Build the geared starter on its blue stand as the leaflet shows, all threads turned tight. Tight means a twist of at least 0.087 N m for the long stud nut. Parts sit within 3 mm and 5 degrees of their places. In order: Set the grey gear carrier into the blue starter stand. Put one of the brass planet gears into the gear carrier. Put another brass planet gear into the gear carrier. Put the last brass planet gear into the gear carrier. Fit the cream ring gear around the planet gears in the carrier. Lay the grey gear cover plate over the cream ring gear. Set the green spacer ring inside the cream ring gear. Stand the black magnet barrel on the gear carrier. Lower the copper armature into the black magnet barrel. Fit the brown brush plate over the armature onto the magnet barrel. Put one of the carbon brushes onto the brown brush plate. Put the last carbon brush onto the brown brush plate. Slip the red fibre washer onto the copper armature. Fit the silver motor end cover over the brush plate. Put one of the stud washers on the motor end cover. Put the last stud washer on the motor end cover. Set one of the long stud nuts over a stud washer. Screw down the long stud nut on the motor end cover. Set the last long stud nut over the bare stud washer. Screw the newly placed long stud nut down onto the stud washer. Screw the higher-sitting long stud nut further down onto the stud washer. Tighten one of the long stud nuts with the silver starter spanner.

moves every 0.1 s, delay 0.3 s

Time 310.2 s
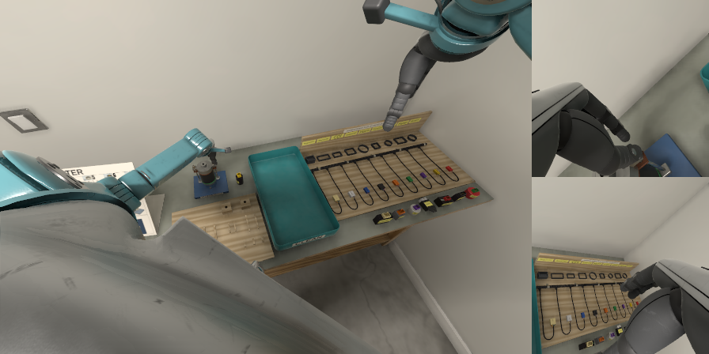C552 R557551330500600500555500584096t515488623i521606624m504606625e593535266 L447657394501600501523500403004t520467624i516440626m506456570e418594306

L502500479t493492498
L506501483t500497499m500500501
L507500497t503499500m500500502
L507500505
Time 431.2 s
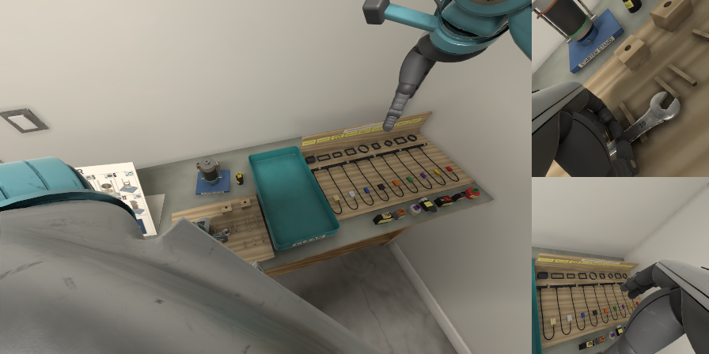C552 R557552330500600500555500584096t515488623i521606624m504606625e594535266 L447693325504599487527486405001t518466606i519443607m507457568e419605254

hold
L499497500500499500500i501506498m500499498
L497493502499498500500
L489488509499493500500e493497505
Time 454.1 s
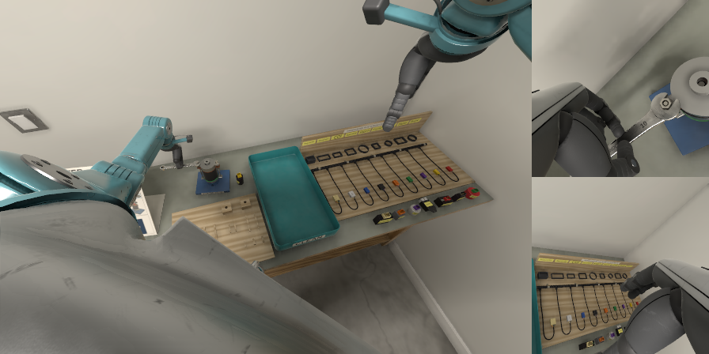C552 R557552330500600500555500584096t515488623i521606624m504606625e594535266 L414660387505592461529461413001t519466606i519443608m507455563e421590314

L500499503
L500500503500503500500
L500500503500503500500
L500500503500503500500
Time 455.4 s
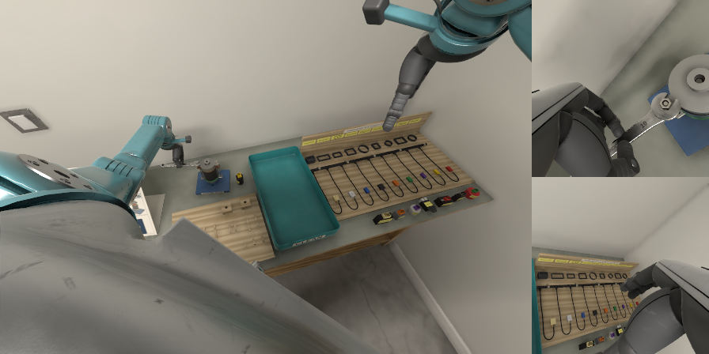C552 R557552330500600500555500584096t515488623i521606624m504606625e594535266 L414660388502592461522461410001t519466606i519443608m507455563e421589315

L501500498
L499500498500497500500
L497500497
L495500496
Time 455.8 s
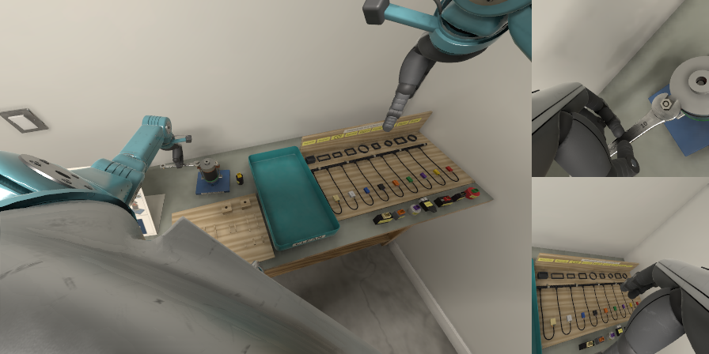C552 R557552330500600500555500584096t515488623i521606624m504606625e594535266 L414660387505592461526461411001t519466606i519443608m507455563e421589314

L494500496
L493499496
L493498496
L493493496
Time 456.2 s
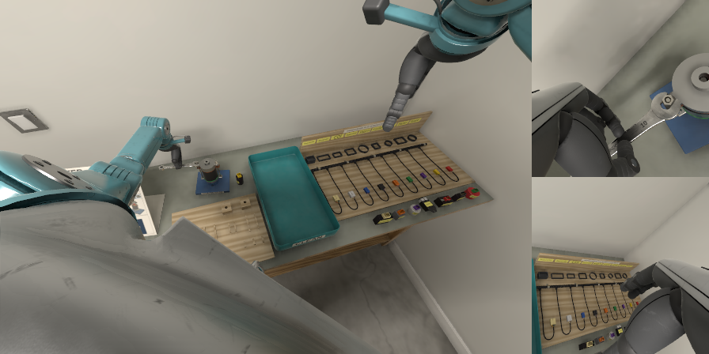C552 R557552330500600500555500584096t515488623i521606624m504606625e593535266 L413660386505592461527461412001t519466606i519443608m507455563e420590313

L494489497
L496491498
hold
hold
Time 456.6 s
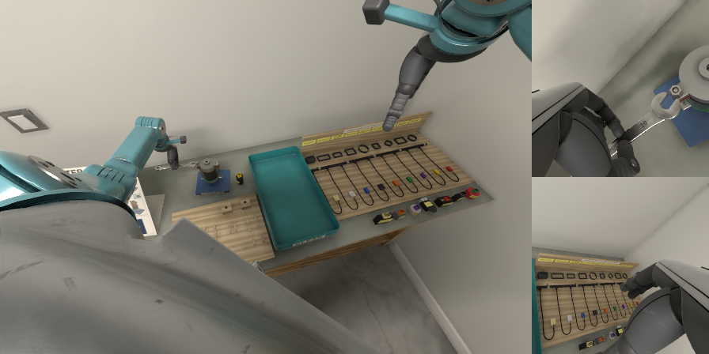C552 R557552330500600500555500584096t515488623i521606624m504606625e594535266 L410659384505592461527461412001t519466606i519443608m507455563e417590311

L500500500
hold
L500493500
L500482500
L504475504504498499500
L512475511509496498500
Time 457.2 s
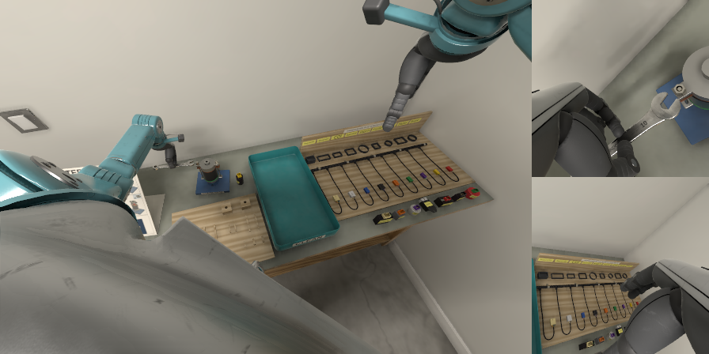C552 R557552330500600500555500584096t515488623i521606624m504606625e594535266 L409657384505592461527461412001t519466606i519443608m507455563e416590310

L518481516513493497500
L521489519516492496500
L524495517516491496500
L529497512516489496500
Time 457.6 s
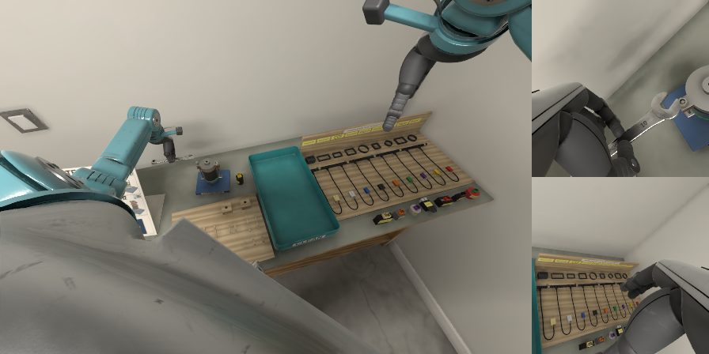C552 R557552330500600500555500584096t515488623i521606624m504606625e594535266 L412648386507594467529466411001t519466606i519443608m507455563e414590308

L536498503514487495500
L544499492511486495500
L548499482507485495500
L549500475503485494500
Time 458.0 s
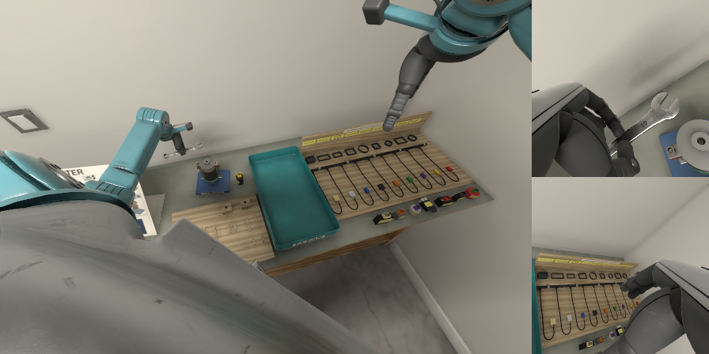C552 R557552330500600500555500584096t515488623i521606624m504606625e594535266 L422645394515598490540485410001t519466606i519443608m507455563e418595304

L546501473500485494500
L541501473498483494500
L534501478497482495500
L526502484496482496500
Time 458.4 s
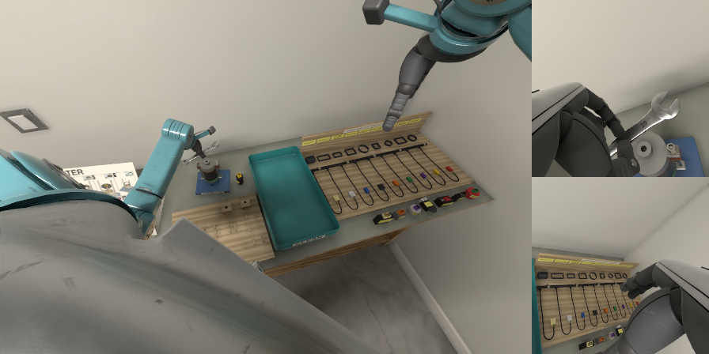C552 R557552330500600500555500584096t515488623i521606624m504606625e593535266 L441645388523597506558491419001t519466606i519443608m507455563e429605294

L517503491496482496500e518502503
L510503496496482496500e508498509
L505502499495481497500e508497512
L503502499495481497500e507496513
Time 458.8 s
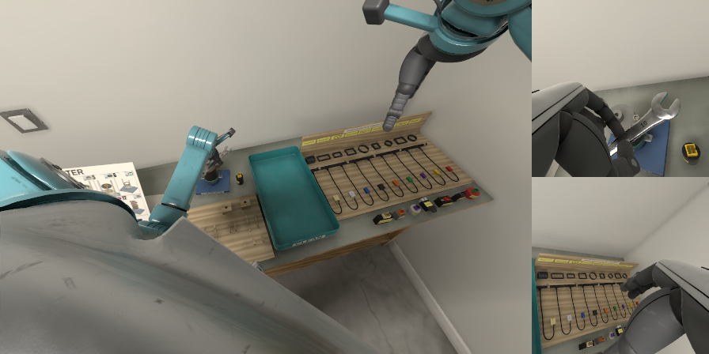C552 R557552330500600500555500584096t515488623i521606624m504606625e593535266 L456645379528595509575484436001t519466606i519443608m507455563e442610289

L504503499495482497500e507496513
L503503499495482497500e511496512
L503503499495482497500e511496512
L503502499496481497500e507495513
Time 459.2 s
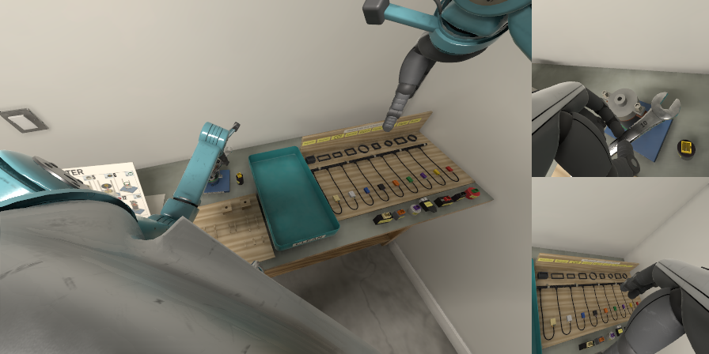C552 R557552330500600500555500584096t515488623i521606624m504606625e594535266 L459646378530595511589476460001t519466606i519443608m507455563e446609293

L503502500496481498500
L503502499495482498500
L504503499495482497500
L504502499496482497500
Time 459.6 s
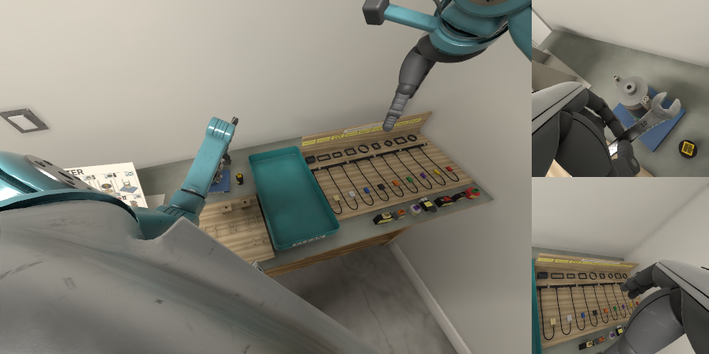C552 R557552330500600500555500584096t515488623i521606624m504606625e594535266 L461647378531594514595471487001t519466606i519443608m507455563e450607298

L504502499496481497500
L504502499495481497500
L504503499495482497500
L504503500496482497500
